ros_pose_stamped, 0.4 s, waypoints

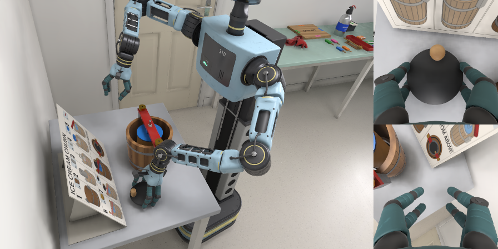R 462 -203 229, 33 3 -94, 78 -56 26, 43, tips 18 -29 131, 19 29 131, -19 29 131, -19 -28 130. L 507 175 24, 36 -3 -93, -7 -100 0, 88, tips 20 50 131, 19 -54 132, -19 -53 132, -19 49 132. Base. Camera 797 737 952, -47 -59 -66, -84 53 12
right_pose: {position: {x: 0.4624, y: -0.2027, z: 0.2290}, orientation: {x: 0.870, y: 0.462, z: 0.157, w: 0.064}}
right_gripper: {position: 0.0427}
right_thumb: {thumb_x: 0.0183, thumb_y: -0.0295, thumb_z: 0.1308}
right_index: {index_x: 0.0186, index_y: 0.0295, index_z: 0.1311}
right_middle: {middle_x: -0.0186, middle_y: 0.0285, middle_z: 0.1310}
right_ring: {ring_x: -0.0186, ring_y: -0.0285, ring_z: 0.1305}
left_pose: {position: {x: 0.5073, y: 0.1751, z: 0.0239}, orientation: {x: 0.983, y: -0.034, z: 0.181, w: 0.007}}
left_gripper: {position: 0.0885}
left_thumb: {thumb_x: 0.0200, thumb_y: 0.0503, thumb_z: 0.1311}
left_index: {index_x: 0.0186, index_y: -0.0544, index_z: 0.1315}
left_middle: {middle_x: -0.0186, middle_y: -0.0528, middle_z: 0.1317}
left_ring: {ring_x: -0.0186, ring_y: 0.0490, ring_z: 0.1316}
base: {forward: 0.0000, left: 0.0000, turn_left: 0.000}

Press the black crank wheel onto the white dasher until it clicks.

right_pose: {position: {x: 0.4623, y: -0.2031, z: 0.2290}, orientation: {x: 0.871, y: 0.463, z: 0.150, w: 0.060}}
right_gripper: {position: 0.0424}
right_thumb: {thumb_x: 0.0186, thumb_y: -0.0291, thumb_z: 0.1303}
right_middle: {middle_x: -0.0186, middle_y: 0.0288, middle_z: 0.1311}
right_ring: {ring_x: -0.0186, ring_y: -0.0285, ring_z: 0.1304}
left_pose: {position: {x: 0.5069, y: 0.1754, z: 0.0304}, orientation: {x: 0.982, y: -0.034, z: 0.184, w: 0.007}}
left_gripper: {position: 0.0736}
left_thumb: {thumb_x: 0.0186, thumb_y: -0.0021, thumb_z: 0.1174}
left_index: {index_x: 0.0186, index_y: 0.0227, index_z: 0.1005}
left_middle: {middle_x: -0.0186, middle_y: 0.0223, middle_z: 0.1025}
left_ring: {ring_x: -0.0186, ring_y: -0.0226, ring_z: 0.1015}
base: {forward: 0.0009, left: 0.0004, turn_left: 0.000}
